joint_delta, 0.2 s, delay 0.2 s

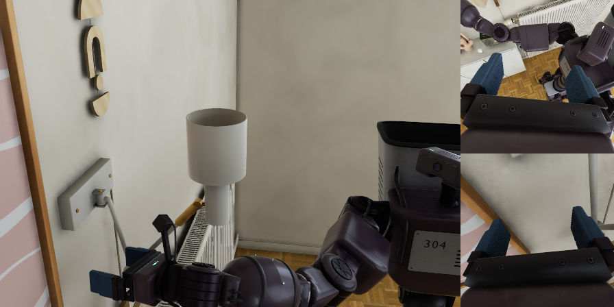R joints 89 30 74 43 45 58 67, 609 -750 1505, -24 -97 -7, -96 25 -15, 94. L joints 104 44 -18 87 -43 89 -20, 351 48 1723, -30 -81 -50, -88 43 -18, 94. Torso joints 341. Camera 1256 -440 2018, -91 -14 -38, -15 99 1

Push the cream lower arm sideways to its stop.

R485539505492510480510500
